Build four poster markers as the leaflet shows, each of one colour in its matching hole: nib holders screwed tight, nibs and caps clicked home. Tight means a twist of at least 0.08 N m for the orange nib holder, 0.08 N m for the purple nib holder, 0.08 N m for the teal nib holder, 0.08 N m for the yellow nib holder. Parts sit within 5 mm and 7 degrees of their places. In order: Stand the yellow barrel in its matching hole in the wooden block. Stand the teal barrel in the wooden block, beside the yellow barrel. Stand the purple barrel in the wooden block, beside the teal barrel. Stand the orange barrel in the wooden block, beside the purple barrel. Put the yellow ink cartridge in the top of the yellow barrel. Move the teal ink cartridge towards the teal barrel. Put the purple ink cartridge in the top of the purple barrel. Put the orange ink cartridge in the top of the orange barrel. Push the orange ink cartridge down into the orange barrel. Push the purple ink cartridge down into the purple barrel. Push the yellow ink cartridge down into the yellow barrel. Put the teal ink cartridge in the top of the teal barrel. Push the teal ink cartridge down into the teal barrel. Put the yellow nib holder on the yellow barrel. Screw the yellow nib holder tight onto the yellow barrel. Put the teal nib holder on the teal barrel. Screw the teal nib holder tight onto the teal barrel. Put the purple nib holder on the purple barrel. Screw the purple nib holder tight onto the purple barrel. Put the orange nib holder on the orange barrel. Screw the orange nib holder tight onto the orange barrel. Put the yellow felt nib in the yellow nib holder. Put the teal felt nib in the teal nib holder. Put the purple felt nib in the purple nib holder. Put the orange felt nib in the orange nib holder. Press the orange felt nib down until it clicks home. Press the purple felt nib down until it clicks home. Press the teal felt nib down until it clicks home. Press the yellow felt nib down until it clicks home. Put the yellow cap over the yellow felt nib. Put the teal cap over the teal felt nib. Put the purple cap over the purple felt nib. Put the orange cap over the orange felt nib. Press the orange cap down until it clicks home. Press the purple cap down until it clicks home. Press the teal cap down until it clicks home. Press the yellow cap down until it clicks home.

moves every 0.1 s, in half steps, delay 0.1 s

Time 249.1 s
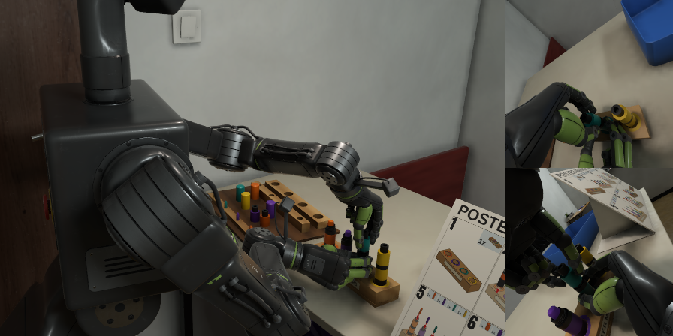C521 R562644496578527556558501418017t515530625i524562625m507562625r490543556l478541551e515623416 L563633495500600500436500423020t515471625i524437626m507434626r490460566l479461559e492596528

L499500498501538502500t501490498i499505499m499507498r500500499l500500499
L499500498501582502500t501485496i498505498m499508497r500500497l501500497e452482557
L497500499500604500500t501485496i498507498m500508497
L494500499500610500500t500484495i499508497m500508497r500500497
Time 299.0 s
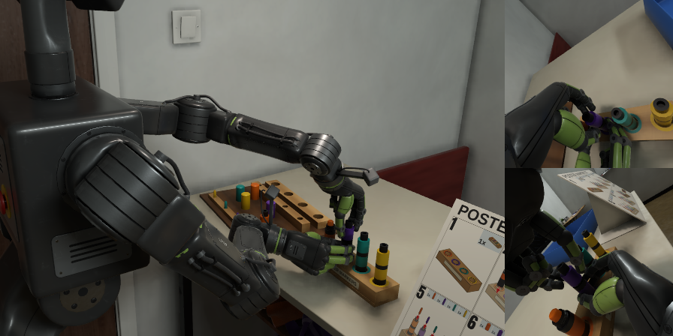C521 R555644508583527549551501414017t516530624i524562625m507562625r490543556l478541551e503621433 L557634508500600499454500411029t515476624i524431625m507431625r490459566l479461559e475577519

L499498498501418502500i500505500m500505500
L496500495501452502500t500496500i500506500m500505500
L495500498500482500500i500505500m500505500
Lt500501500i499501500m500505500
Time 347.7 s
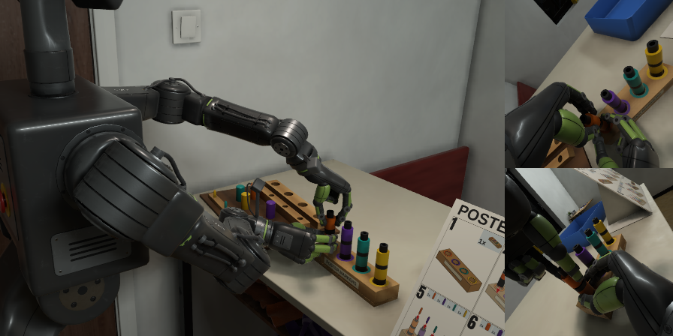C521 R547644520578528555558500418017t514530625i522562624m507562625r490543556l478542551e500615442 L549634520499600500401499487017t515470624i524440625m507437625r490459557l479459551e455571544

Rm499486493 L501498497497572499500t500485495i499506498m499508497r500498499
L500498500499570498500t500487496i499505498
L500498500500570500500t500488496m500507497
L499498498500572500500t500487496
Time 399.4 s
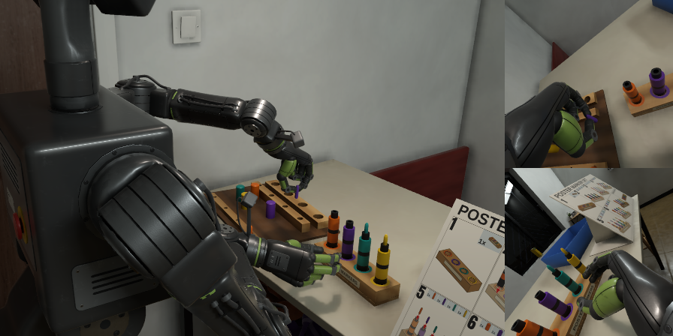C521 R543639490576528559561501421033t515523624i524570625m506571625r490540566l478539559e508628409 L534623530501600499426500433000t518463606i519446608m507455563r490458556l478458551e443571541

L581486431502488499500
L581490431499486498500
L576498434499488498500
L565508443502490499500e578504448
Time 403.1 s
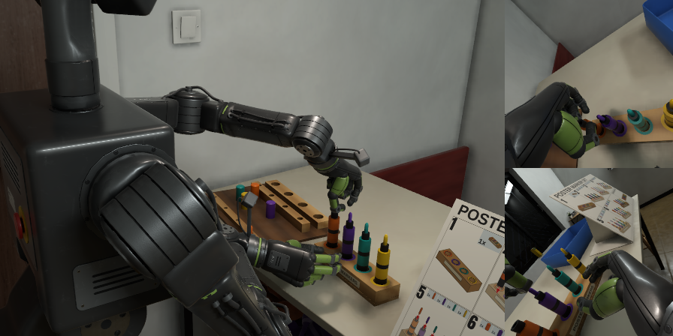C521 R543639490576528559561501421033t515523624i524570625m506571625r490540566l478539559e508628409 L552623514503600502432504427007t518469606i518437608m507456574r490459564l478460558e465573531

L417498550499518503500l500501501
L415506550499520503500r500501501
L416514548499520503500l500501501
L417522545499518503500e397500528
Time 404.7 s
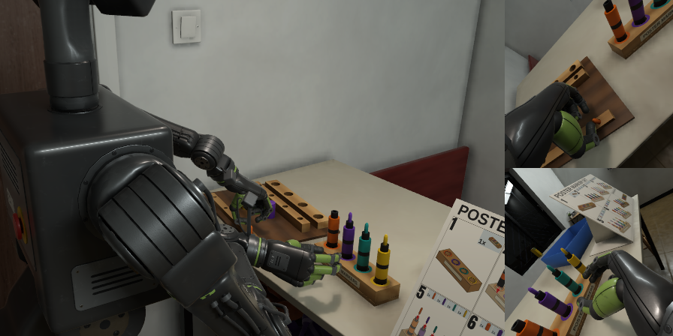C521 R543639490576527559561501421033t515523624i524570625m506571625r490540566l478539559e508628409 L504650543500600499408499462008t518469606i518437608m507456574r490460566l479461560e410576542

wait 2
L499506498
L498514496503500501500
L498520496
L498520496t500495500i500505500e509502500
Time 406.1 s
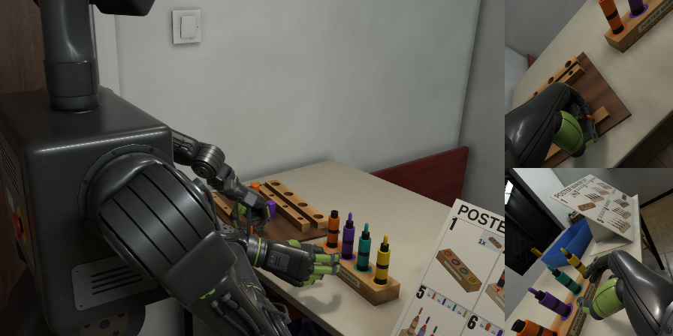C521 R543639490576528559561501421033t515523624i524570625m506571625r490540566l478539559e508628409 L504656543499600500408499462000t517465606i519445608m507456574r490460566l479461560e412577542

L499494498m500500497l501500497
L498480496t501495499i501504499m500500497r500500497
L500460496500498500500i500504499m500500497r500500497l501499498
L510436493500490500500m500500497l501500498
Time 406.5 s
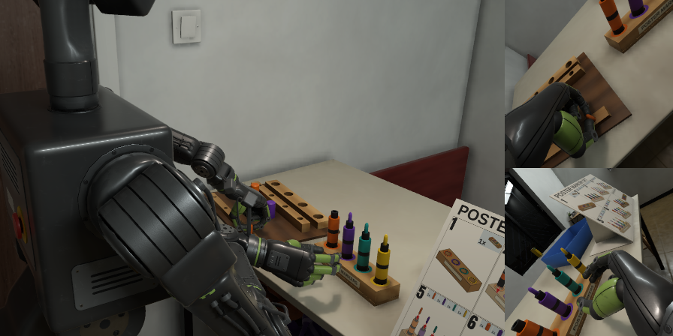C521 R543639490576528559561501421033t515523624i524570625m506571625r490540566l478539559e508628409 L504653543499600500408499462000t518464605i520446607m507456571r490460563l479461557e411576543

L521418489499480498500t500495498i500505498m500500497r500500497l500500498
L539414480499474498500i501506497m500500497r500499497l500500498
L556420473500472500500t500494497m500500497l500500498
L571430467500470500500t501493497i501506497m500500497r500499497l500499498
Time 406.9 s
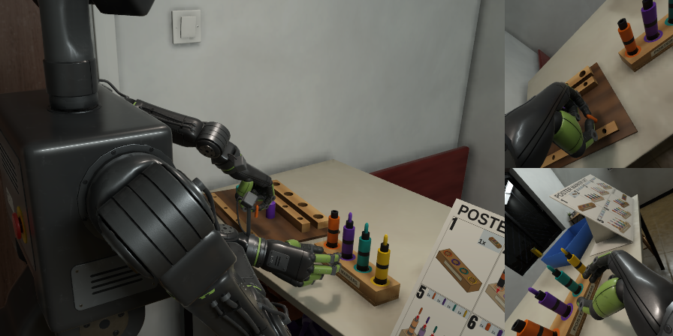C521 R543638490576527559561501421033t515523624i524570625m506571625r490540566l478539559e508628409 L510637540500600499414500448000t518464606i519446608m507456567r490460559l479460554e417573544

L578440464502470499500m500500497r500499498l500499498e596492499
L583450459501472497500e603492492
L586458458501472497500m500499498r500499499l500499499e610494482
L589466459501472497500e614496472
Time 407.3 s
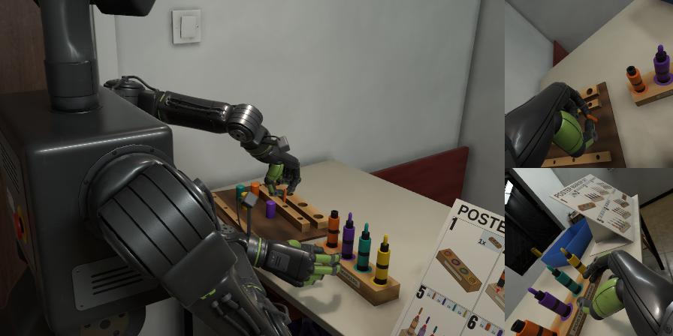C521 R543639490576528559561501421033t515523624i524570625m506571625r490540566l478539559e508628409 L527625533501600499428501431000t518463606i519446608m507456563r490459557l478459552e440572542

L591476458500472500500e614500461
L583490461500474500500i501507496r499499499e604504454
L572506464501476497500e587504455
L544520476501484497500e555512467
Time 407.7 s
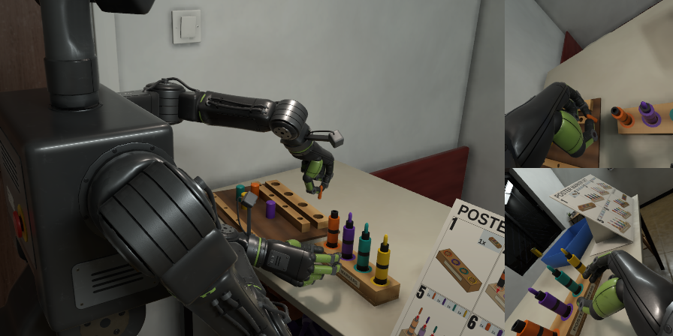C521 R543639490576528559561501421033t515523624i524570625m506571625r490540566l478539559e508628409 L546622525502600500443501418000t518463606i519446608m507455562r490458556l478459551e462572533

L519524487502492499500
L503516497
hold
hold
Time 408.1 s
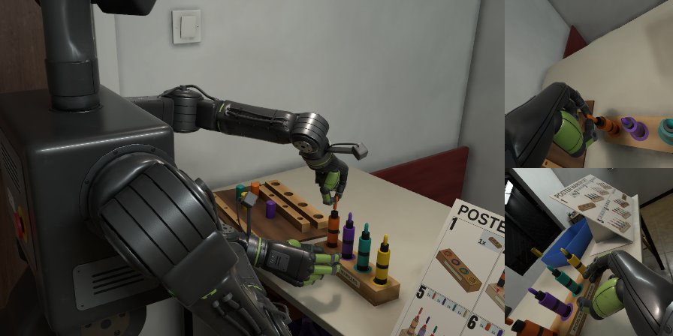C521 R543638490576527559561501421033t515523624i524570625m506571625r490540566l478539559e508628409 L550626523502600501448502415000t518463606i519446608m507455562r489457556l478459551e465574530

hold
L499500498500500496500
L499502498499500494500
L499502498499500494500
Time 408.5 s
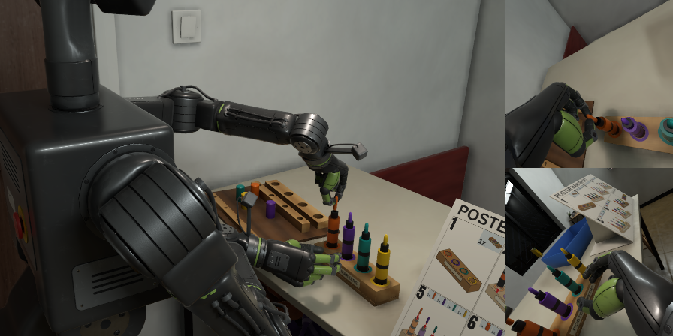C521 R543639490576528559561501421033t515523624i524570625m506571625r490540566l478539559e508628409 L550626523504600501448503415000t518463606i519446608m507455562r489457556l478459551e464575531

L499502498
L499504498
L499504498
L498502496
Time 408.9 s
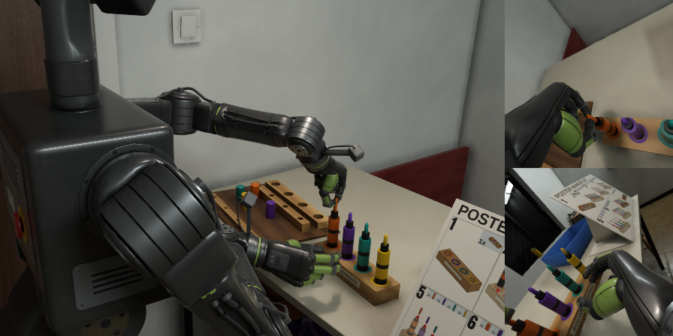C521 R543639490576528559561501421033t515523624i524570625m506571625r490540566l478539559e508628409 L551628523506600500448504415000t518463606i519446608m507455562r489457556l478459551e463576531

hold
L499498498
hold
hold
L498500496
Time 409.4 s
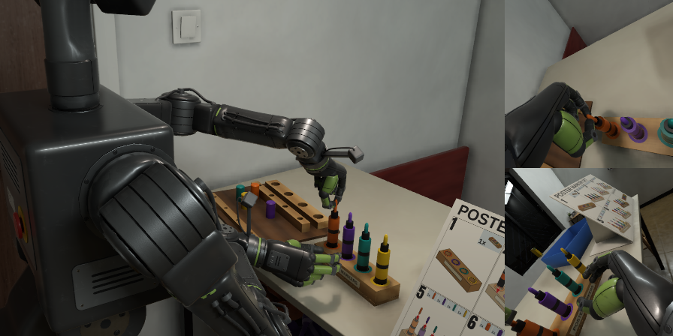C521 R543639490576528559561501421033t515523624i524570625m506571625r490540566l478539559e508628409 L550628523506600500448504415000t518463606i519446608m507455562r489457556l478459551e463576531

L498504496
L499506498
L499504498t501495497i501505497
Lt500498499i500502499
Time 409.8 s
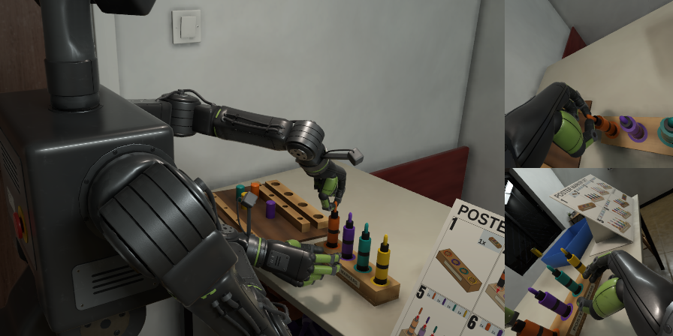C521 R543639490576528559561501421033t515523624i524570625m506571625r490540566l478539559e508628409 L550629523506600501448504415000t518463606i519446608m507455562r489457556l478459551e463577531

L498500496t500501500i500499500
Lt500503500i500497500
Lt500506501i499495500
Lt500506500i499492500m500501505r500500503l500501502
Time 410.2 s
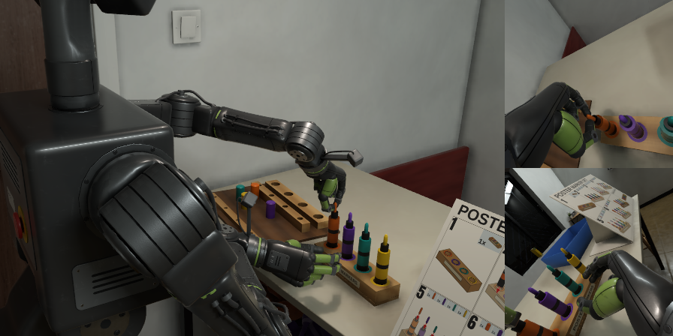C521 R543639490576528559561501421033t515523624i524570625m506571625r490540566l478539559e508628409 L550630523506600500448504415002t518466606i519443608m507455562r489457556l478459551e463577531

Lt500502500i499494500m500502507r500501504l501502505
Li500497500m500501508r500502507l500501504
L501492497m499500506r500501504
L501474497m499500505r500499503l500500502
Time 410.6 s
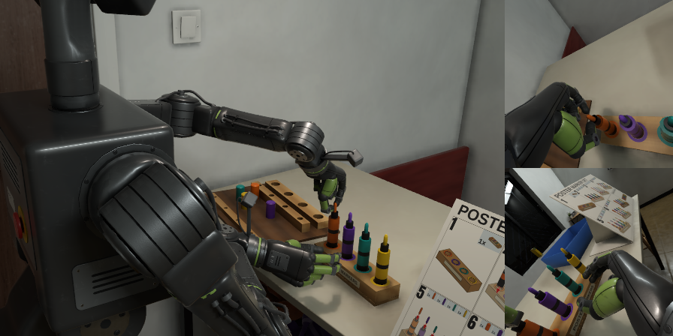C521 R543639490576528559561501421033t515523624i524570625m506571625r490540566l478539559e508628409 L550630523506600500448504415007t517468606i518437608m507456571r490459562l478460556e463577531

L499452498r500500502
L499440498m500500502l501500502
L498444496r500500502l501500502e503470503
L498466496r500500502
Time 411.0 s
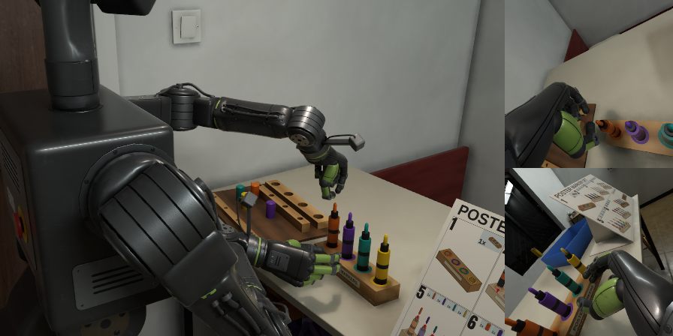C521 R543639490576527559561501421033t515523624i524570625m506571625r490540566l478539559e508628409 L550619523506600501448504415006t518468606i518437608m506457574r490459564l478460558e464572532

L499486498
Lr500501501l500501501
hold
hold
Lt512494502i499495503m500501504r500500501
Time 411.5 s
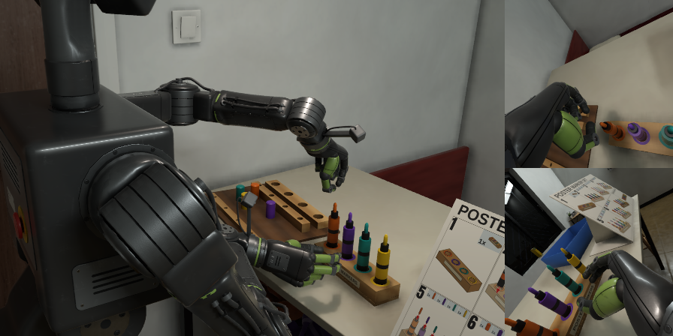C521 R543639490576528559561501421033t515523624i524570625m506571625r490540566l478539559e508628409 L550617523506600500448504415006t518468606i518437608m506457574r490460566l478461559e464571532

Lt534478500i497463510m499491530r500500517l501502505
Lt545461489i503436501m497449551r497473548l497493528
Lt535449475i505431485m498403532r492422546l487457544
Lt509448467i508456480m499404500r493402516l477427527
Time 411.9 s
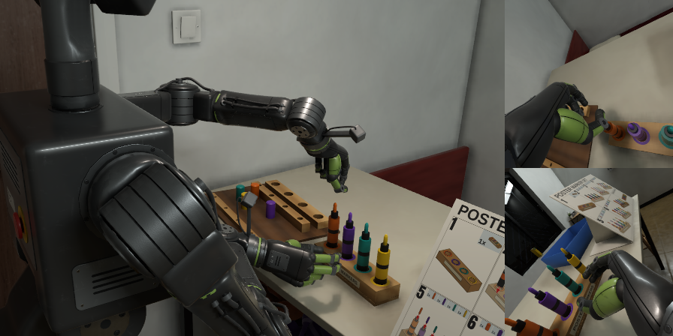C521 R543639490576528559561501421033t515523624i524570625m506571625r490540566l478539559e508628409 L550617523506600500448504415018t558442604i517388617m504431620r488451602l481459578e464571532

Lt492462473i508482486r496423485l484425497
Lt489480484i505496496m501481486r500474487l495459486
Lt495497498i499510510m500500499r501496496l501491494
Lt498514510i491539526m499543518r501525514l501507505
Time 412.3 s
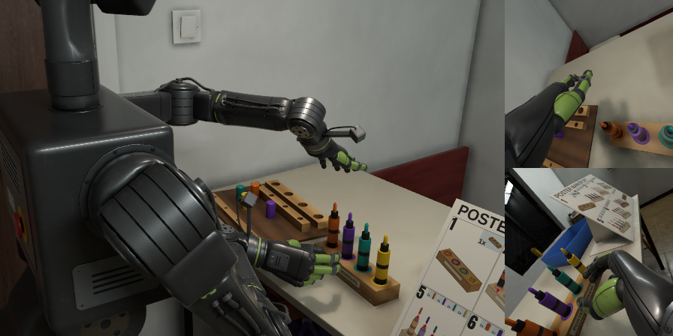C521 R543639490576528559561501421033t515523624i524570625m506571625r490540566l478539559e508628409 L550618523506600500448504415027t558397572i526359599m504352607r483363604l459383591e464571532

Lt491530515i491572528m500589503r504567510l507538513
Lt478542510i495576515m502594466r506591477l515569493
Lt469544498i500556501m503559454r506570453l516566466
Lt475531494r503530453l506539460
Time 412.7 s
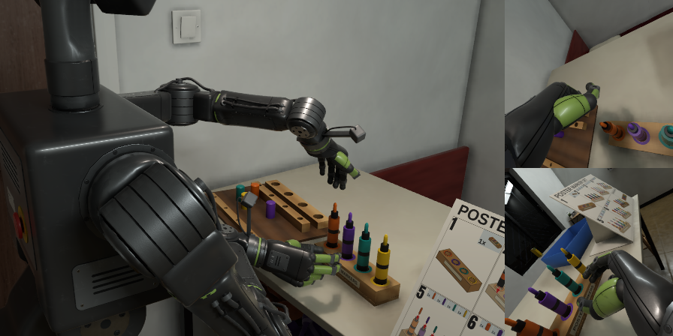C521 R543639490576528559561501421033t515523624i524570625m506571625r490540566l478539559e508628409 L550618523506600500448504415000t542431587i516434628m505449598r488447602l473440598e464571532

Li500509498l505509473
Lt495505499i500504499m500501494r500500492l504500493
L498498496504500498500t498502499i500502500m500500495l501499496
L499502492511504491500t498502499i500502499
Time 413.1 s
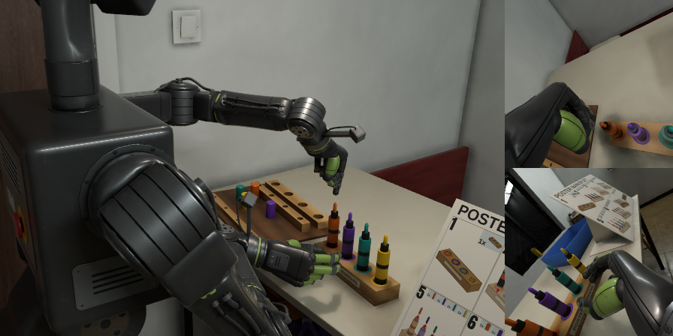C521 R543639490576528559561501421033t515523624i524570625m506571625r490540566l478539559e508628409 L550617523506600501448504415000t523454582i517450625m506456577r490460567l477462563e464571532

L497506488521510484500
L497508488522510481500l500500499
L498510490518508486500
L498508495509504492500i500498501
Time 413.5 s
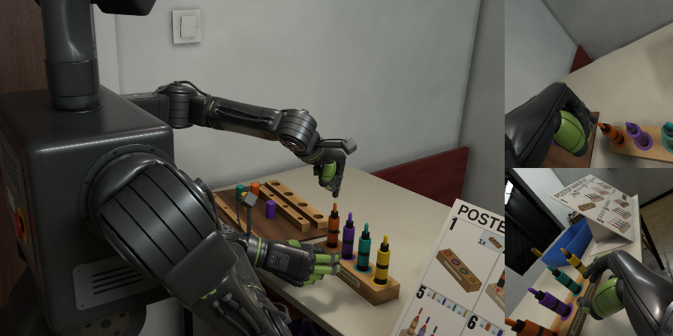C521 R543639490576527559561501421033t515523624i524570625m506571625r490540566l478539559e508628409 L550619522518598513445521419000t521456580i518454624m506456575r490460567l478461560e461574533

Li500498501
hold
hold
hold
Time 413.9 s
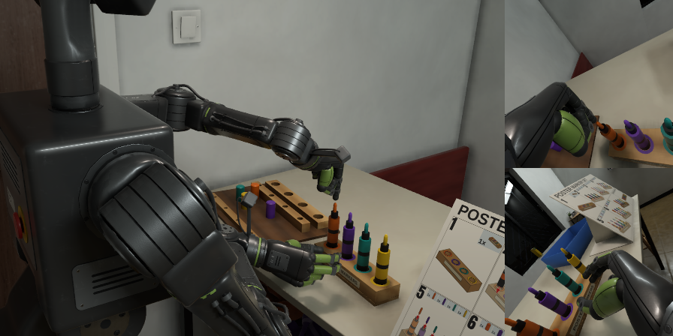C521 R543639490576528559561501421033t515523624i524570625m506571625r490540566l478539559e508628409 L550620522520597516444524421000t521456580i518453624m506456575r490460567l478461560e460574533

L499500498501502502500
L499502498
L499508498
L501534497
L500556496e502522495
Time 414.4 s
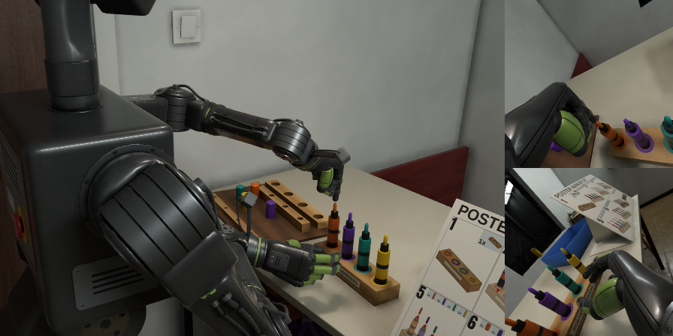C521 R543639490576528559561501421033t515523624i524570625m506571625r490540566l478539559e508628409 L550622522519597516443524421000t521456580i518453624m506456575r490460567l478461560e461576533

L496550495e502520495
L492546497i499497501e502518495
L496532500i499496501e499510498
L496512502499500507500i499495502e502500499
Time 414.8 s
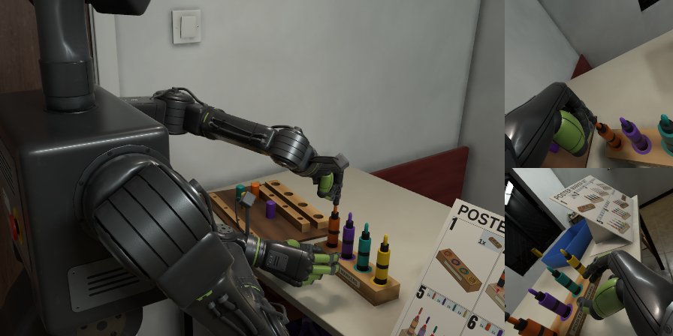C521 R543638489576527559561501421033t515523624i524570625m506571625r490540566l478539559e508627409 L551623521522596517444526421000t521456580i518455623m506456575r490460567l478461560e461576533

L497482499e503488501
L501452493e502474504
L512438468500504500500i499497501e517468495
L525448443502508499500i500499500
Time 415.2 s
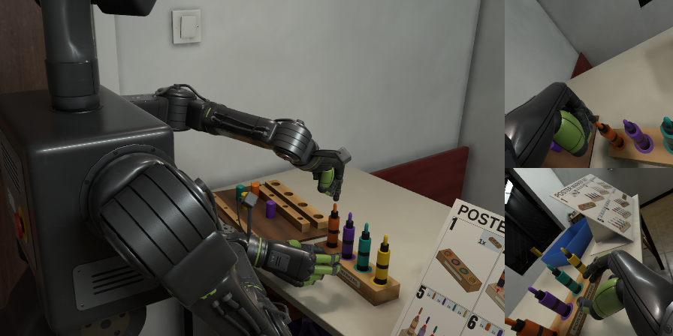C521 R544639490576528559561501421033t515523624i524570625m506571625r490540566l478539559e508628409 L551617521520597516443524421000t521456580i517452625m506456575r490460567l478461560e462571533

L528486440502510499500i500501500
L525520452500508500500
L513536475500506500500
L504532489
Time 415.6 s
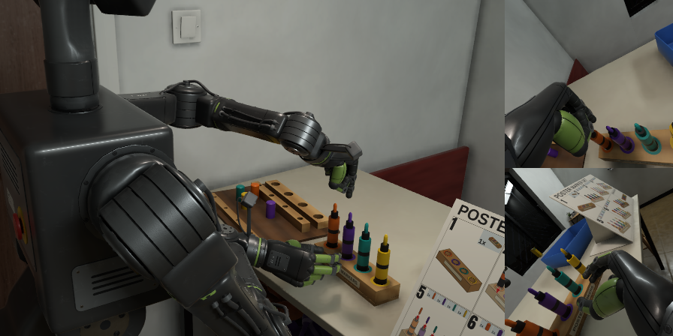C521 R543639490576528559561501421033t515523624i524570625m506571625r490540566l478539559e508628409 L557617510520597515438524425000t521456580i517452625m506456575r490460567l478461560e468573528

L498516496
L498504496
hold
hold
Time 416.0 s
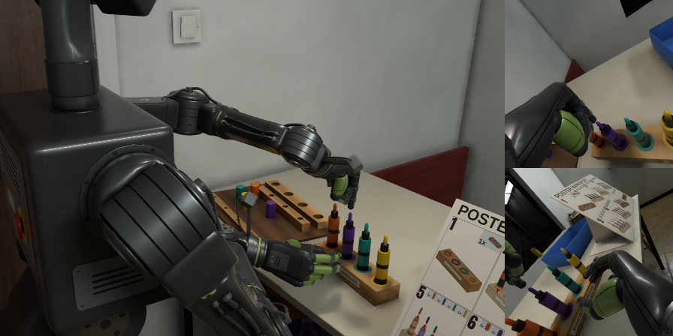C521 R543638490576527559561501421033t515523624i524570625m506571625r490540566l478539559e508628409 L557620510521597515438525426000t521456580i517452624m506456575r490460567l478461560e468575528

hold
L499500498
L499502498
L499508498
L499534498
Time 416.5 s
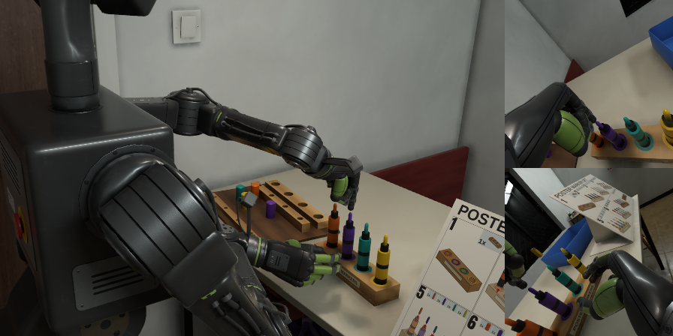C521 R543639490576528559561501421033t515523624i524570625m506571625r490540566l478539559e508628409 L557621510521597515438525426000t521456580i517452624m506456575r490460567l478461560e468575528

L499556498e501526493
L496550495499500503500e500518496
L494546496
L497532499i499495502
